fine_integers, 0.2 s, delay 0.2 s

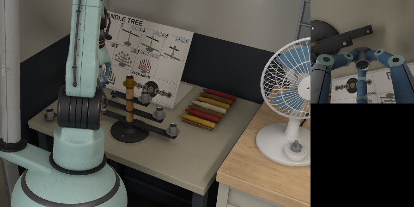R 295 175 144, 1 -1 -100, 72 69 0, 20, tips 0 -17 145, 15 9 146, -17 9 145. Base. Camera -917 -707 1039, 74 39 -55, 49 -87 2
29475,17461,14369,12334,28799,-42,1968,0,-1667,14491,1468,871,14559,-1743,934,14516,0,0,0

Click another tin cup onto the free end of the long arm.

26742,19908,13901,12022,28989,93,491,0,281,13437,-1161,-793,12612,997,-275,12865,-7,1,0
